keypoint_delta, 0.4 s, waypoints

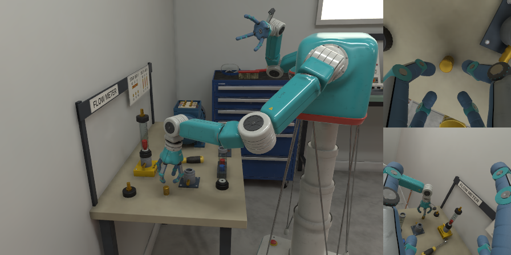R 256 61 1316, -68 7 -73, -67 34 66, 126, tips 0 -73 123, 72 0 123, 0 72 123, -72 0 123. L -99 549 950, -19 98 7, 51 3 86, 48, tips 0 33 123, 28 0 123, 0 -29 123, -29 0 123. Base. Camera 628, -1 35 94, 100 2 0

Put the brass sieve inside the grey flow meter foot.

R500500500 L512505495459490502502499514t500491499i494500499m500507499r506500499 B500500500
